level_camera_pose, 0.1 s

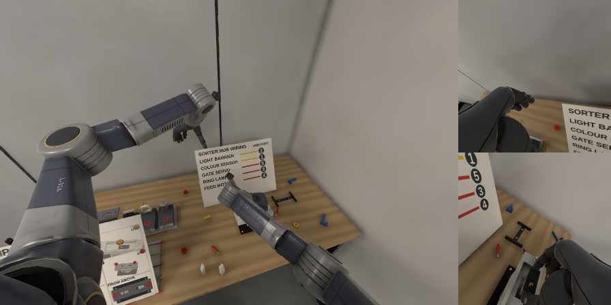R 120 643 438, 6 98 17, 95 -11 29, 22, tips 15 21 124, 15 71 125, 7 45 63, -10 42 56, -22 42 51. L -144 372 562, 11 99 11, 83 -3 -56, 96, tips 15 12 123, 21 -106 124, 4 -106 125, -13 -107 122, -28 -104 102. Base. Camera 756, 0 61 79, 100 0 0
R530661360506598517595489529022t500500500i500500500m500500500r500500500l500500500 L464593391511599511583497444096t500500500i500500500m500500500r500500500l500500500 B500500500

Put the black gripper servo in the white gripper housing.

R531662360506598517595489528007t501510498i501491498r500499501
